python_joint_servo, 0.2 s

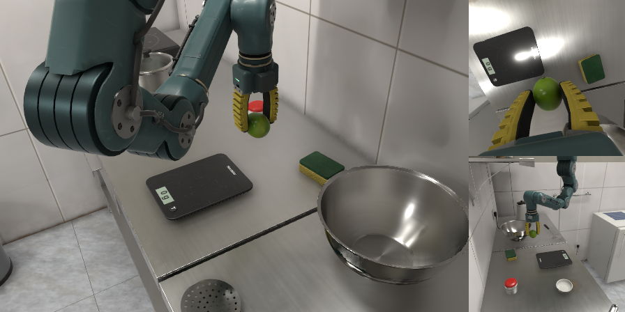R joints 47 -37 76 73 1 -112 -47, 175 -272 183, 3 0 -100, 0 -100 0, 47. Torso joints 504. Camera -476 105 635, 73 -36 -58, -48 -88 -5
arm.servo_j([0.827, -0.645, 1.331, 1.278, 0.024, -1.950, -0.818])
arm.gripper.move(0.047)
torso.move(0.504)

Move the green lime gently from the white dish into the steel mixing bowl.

arm.servo_j([0.987, -0.683, 1.333, 1.315, 0.017, -1.957, -0.980])
arm.gripper.move(0.045)
